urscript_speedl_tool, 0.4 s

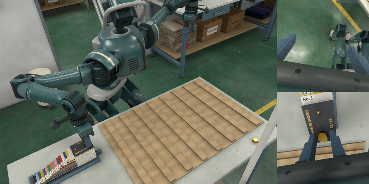R -243 671 526, -1 100 -1, -58 0 81, 29. L 271 556 1213, 1 100 0, -47 1 -88, 110. Base. Camera 1570, -4 63 77, 100 6 0

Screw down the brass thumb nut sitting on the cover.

speedl(in_tool([0.000, 0.000, 0.000, 0.00, 0.00, -2.24]), a=5) # right
rq_move(188) # right
speedl(in_tool([0.000, 0.000, 0.000, 0.00, 0.00, 0.00]), a=5) # left
rq_move(0) # left
set_base([0.000, 0.000, 0.000])
